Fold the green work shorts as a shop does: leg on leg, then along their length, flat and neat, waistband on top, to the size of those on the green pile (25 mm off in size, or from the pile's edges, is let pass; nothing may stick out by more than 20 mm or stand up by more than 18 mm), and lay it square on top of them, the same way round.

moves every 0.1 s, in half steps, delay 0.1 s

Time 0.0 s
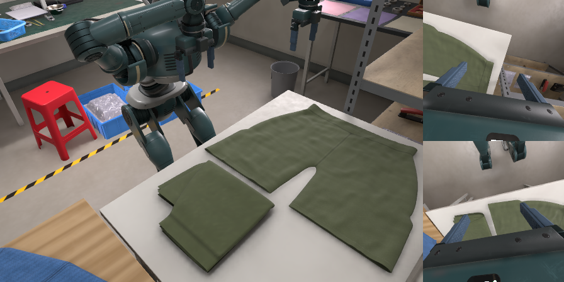C539 R483620477500600500572500569110e416578445 L577620527500600499572501570110e560581599

hold
R501506497500504500500 L502506499500496500500
R502514495500512500494 L505514496500488500494
R505520491500518500500 L508520492500482500500
R506524489500522500492 L508524492500478500490
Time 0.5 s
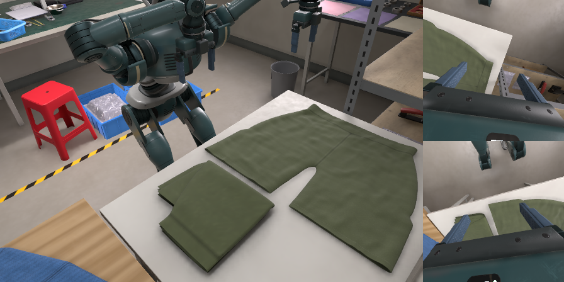C539 R483622476500600499576500565104e416579445 L577622526500600499567501574110e560581598

R506526489500524500500 L510526492500476500500
R505528487500528500495 L511528489500474500486
R507532486500530500500 L511532489500472500500
R507534486500530500496 L511534489500470500496
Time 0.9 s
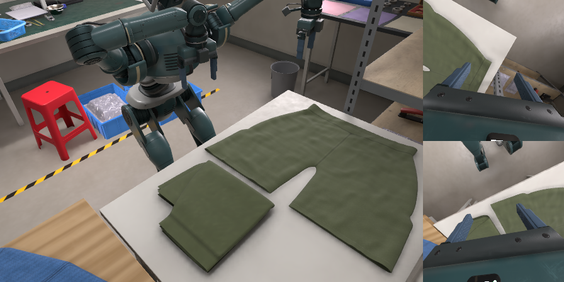C539 R484628474500600499587500549096e416580444 L579628524500600499553501585095e561582597

R509534485500532500500e499502498 L512534488500468500500
R508536484500532500495e500502500 L512536488500466500495e510514487
R508538484500534500500 L514538488500464500500e512518486
R508538484500536500494 L514540488500464500494e512520488
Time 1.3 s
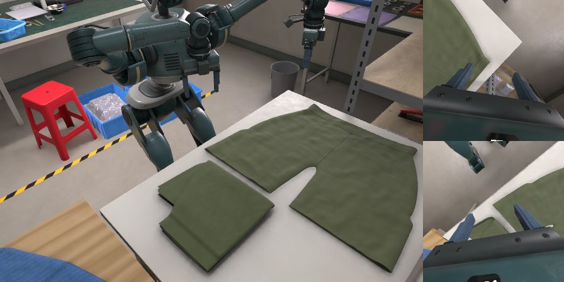C539 R486635470500600500596500527087e416581443 L582636522500600500530500595086e563584594

R510538483500536500500 L514538486500464500500e511518485
R508540484500536500495 L514540486500464500495
R510542483500536500500 L514540486499464498500
R510540483500536500495 L514540488499464498495e512524486
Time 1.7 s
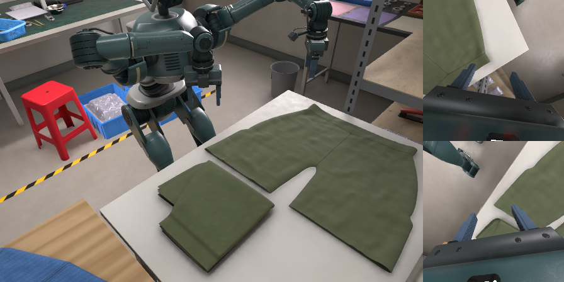C539 R488644467500600500600500500076e417583442 L585644519500600500503500600075e565588591

R510540483500538500500 L514540486500464500500e512526486
R508540484500538500495 L514542488500464500495
R508538484500536500500 L514538486500464500500
R508536484499534498496 L512536486500466500496
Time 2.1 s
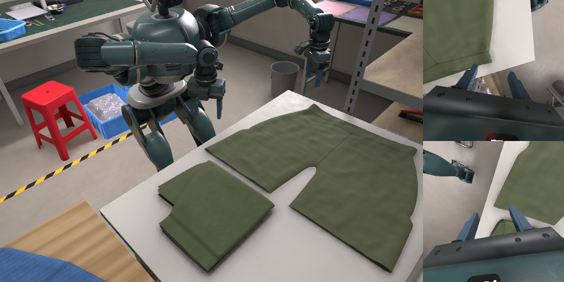C539 R490653463500600500596500472066e419585441 L588653516500600500476500597065e567592588

R508536484499532498500 L512536488500466500500
R508536484500532500496 L512536488500468500496
R509534485500530500500e513504499 L512534488500470500500
R507532486500528500497 L511532489500472500497
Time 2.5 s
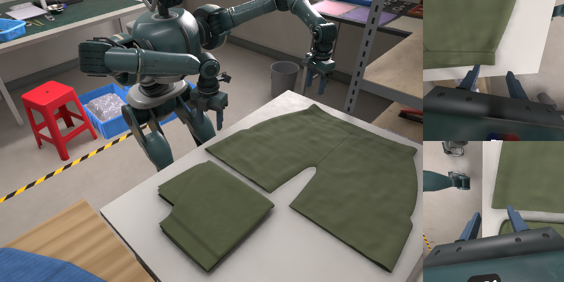C539 R492661459500600500586500450058e421588440 L591661513500600500453500588057e568595584

R505528487500528500500 L511530491499472498500
R506526489500526500497 L510526492499476498500
R506524489500522500500 L508524492500478500500e504518490
R505522491500518500500 L508522492500480500500e506522493
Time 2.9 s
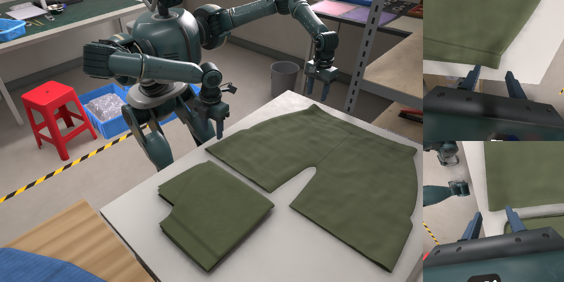C539 R493667457500600500575500433052e423589439 L593667511500600500437500578054e569597581

R504516494500514500500 L505514496500486500500
R501506497 L503504497500494500497
L500502500
hold
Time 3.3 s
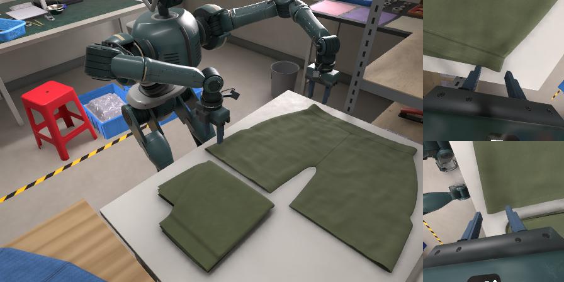C539 R494669456500600500569500428052e425590439 L594669510500600500430500572051e570600579

hold
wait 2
R500504500 L498504501
R499508503 L496508502
R497512503 L494510502
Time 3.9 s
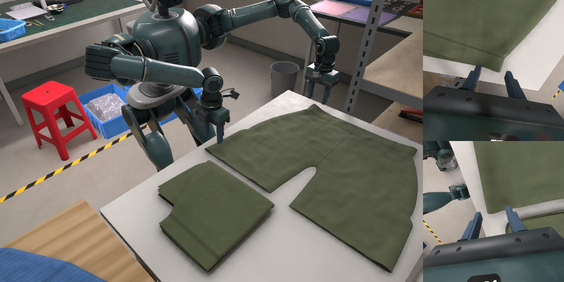C539 R494669456500600500569500428052e425590439 L594670510500600500431500572051e570600579

R497512503 L494510502
R499510503 L493510503
R499510503 L494510502
R499512503 L498510501
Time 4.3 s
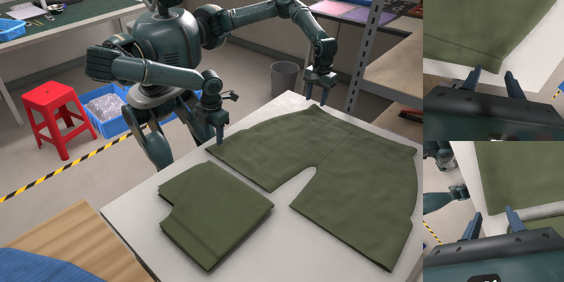C539 R494672456500600500569500428052e425591439 L593672511500600500431500572051e570601580

R498512501 L500512500
R500512500 L500512500
R500510500 L500512500
R500512500 L500512500
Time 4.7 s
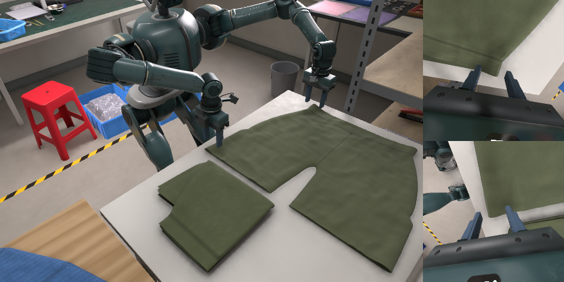C539 R493674456500600500569500428052e426592438 L592674511500600500431500572051e570602580

R500512500 L500512500
R500512500 L500512500
R500510500 L500510500
R500512500 L500510500
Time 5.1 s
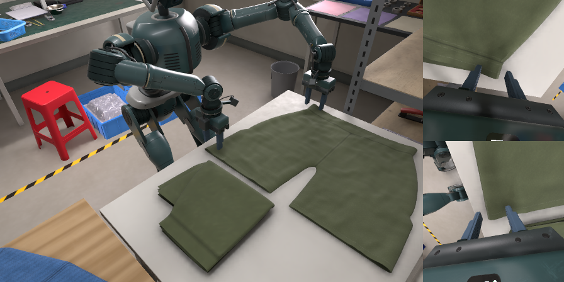C539 R494677456500600500569500428052e426593438 L592677511500600500431500572051e570603580

R500512500 L500512500
R500510500 L500512500
R500508500 L500510500
R500508500 L500508500
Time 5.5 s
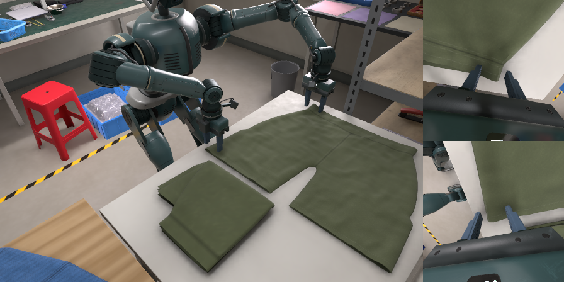C539 R494679456500600500569500428052e427594438 L592679511500600500431500572051e571604579

R500510500 L500508500
R500510500 L500508500
R500508500e505496502 L500508500
R500508500 L500508500
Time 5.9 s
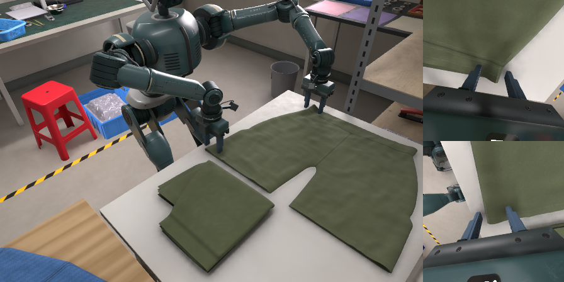C539 R494681456500600500569500428052e428595437 L592681511500600500431500572051e571605579

R500508500 L500512500
R500498500 L500500500
hold
R500500500
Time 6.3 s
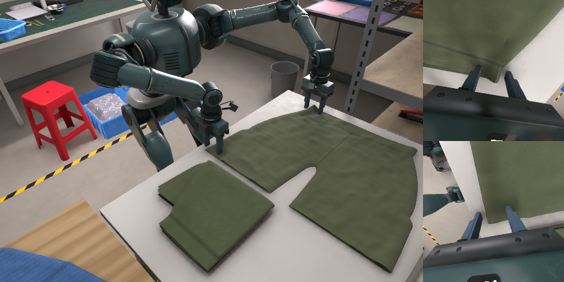C539 R493682456500600500569500428052e428594438 L592681511501600500431501572051e571605579

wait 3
R500502500
R500504500 L500504500
R500506500 L500506500
R500508500
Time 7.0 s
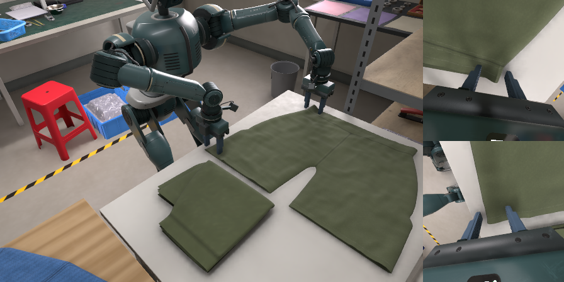C539 R494682456500600500569500428052e428595438 L592681511500600500431500572051e571605579

hold
L500506500
R499506498501498502500 L498508501
hold
R500506500
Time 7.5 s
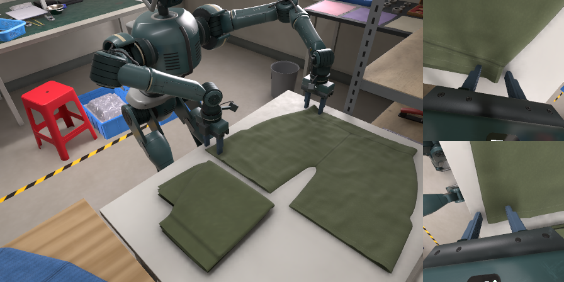C539 R494682456501600499570499428052e428595438 L592681511501600500431501572051e571605579

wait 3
R500506500501500502496 L500508500501500502496
hold
R500506500501500502492 L498508501501502502495
hold
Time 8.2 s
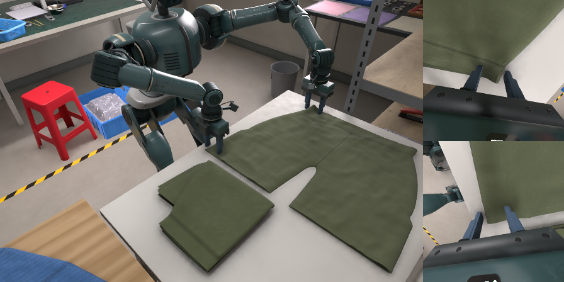C539 R494682456500600499569499428044e428595438 L593681510501600499431501572044e571605579

R498506501501500502497 L499508503501500502496
hold
R498506501503500501497 L499508503503500503497
hold
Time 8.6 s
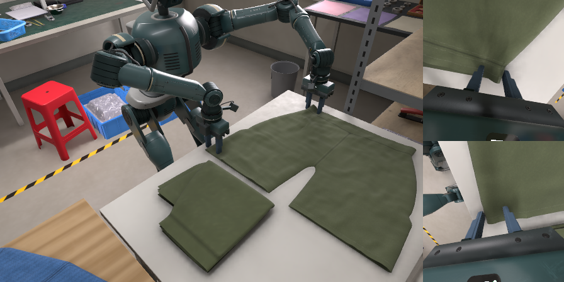C539 R494682456500600499569499428038e428595438 L593681510501600498431502572038e571605580

R498508501
hold
R498506501501500502497 L497508503501500502497
R496506502501500502496 L497508503501500502508
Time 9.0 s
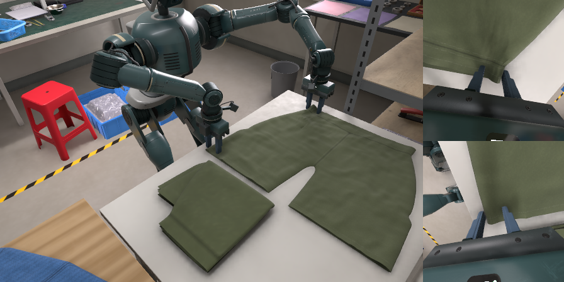C539 R494682456501600500569499428035e428595438 L593681510500600499431501572035e571605579

L499510503503500501500
R498508501
R498508501501500502497 L499508503503500501496
R498506501
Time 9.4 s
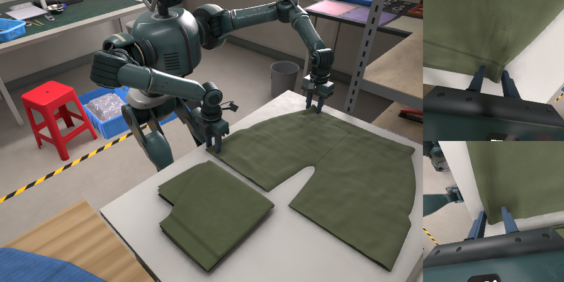C539 R494682456501600499569499428032e428595438 L592681510501600499431501572036e571605579

hold
hold
R498508501501498502496 L499508503501500502496
hold
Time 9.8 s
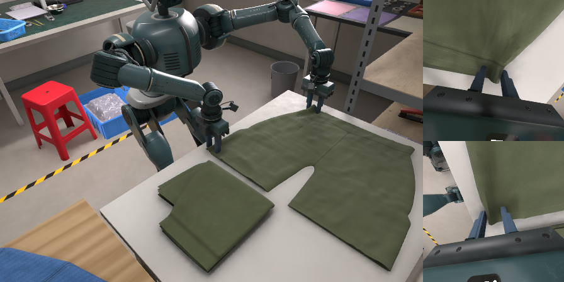C539 R494682456501600499569499428028e428595438 L593681510501600499431501572028e571605579

hold
R496506502 L499510503
R496506502502500504496 L499510503503500501496
hold
R498508501 L499508503503500501497
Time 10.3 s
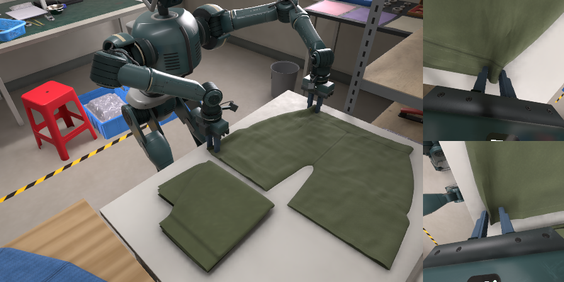C539 R494682456501600499570499428025e428595438 L593681510501600499431502572025e571605580

hold
R498506501503500501496 L499508503503500501497
hold
R498508501501500502497
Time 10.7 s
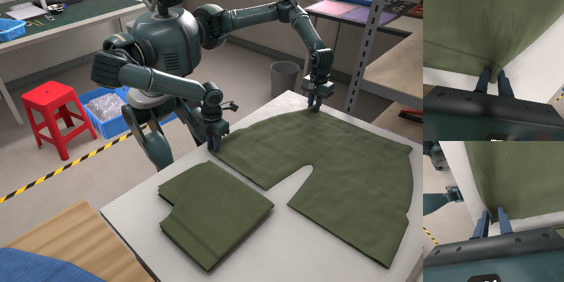C539 R494682456500600500570499428021e428595438 L592681510501600499431501572019e571605579

hold
R498506501501500502497 L499510503501500502497
hold
L499508503501500502497
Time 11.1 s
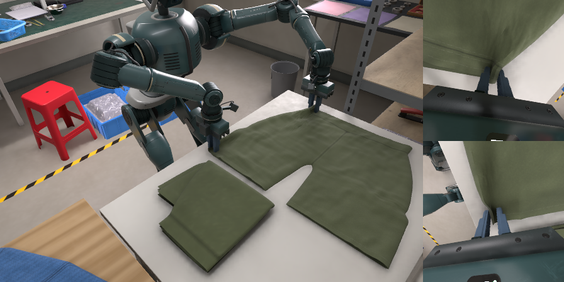C539 R494682456500600499570499428016e428595438 L592681510501600499431501572016e571605579

R498508501
R498508501501500502497 L500508504503500501497
hold
R496506502501500502497
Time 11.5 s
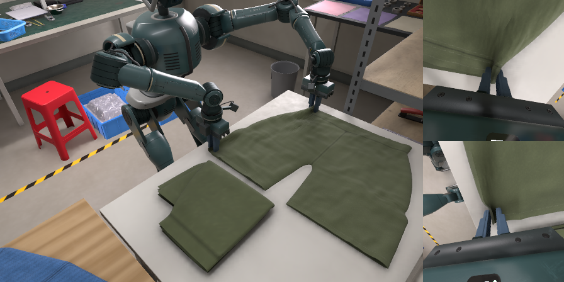C539 R494682456501600500570499428013e428595438 L592681510501600499431501573012e571605580

L499510503
R498508501501500502497 L499510503501498502497
L499508503
R497506499501500502497 L499508503503500501497
